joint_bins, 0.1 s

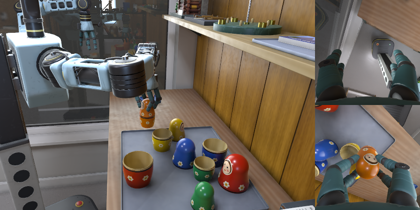R joints 109 73 -105 127 96 -89 -48, 382 -263 184, 1 1 -100, -19 98 0, 33, tips 19 -24 130, 19 24 130, -19 24 131, -19 -24 130. L joints 0 118 23 116 125 -96 124, 363 327 336, 0 0 -100, 0 -100 0, 112, tips 19 66 131, 19 -66 131, -19 -66 131, -19 66 131. Torso joints 707. Base. Camera -102 -1002 588, 53 74 -41, 82 -58 2

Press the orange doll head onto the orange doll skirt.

130 145 132 131 128 119 115 39 128 128 128 128 128 128 128 128 128 128 128 128 128 128 128 128 128 128 128 255 128 128 128 128 128 128 128 128 128 128 128 128 128 128 128 128
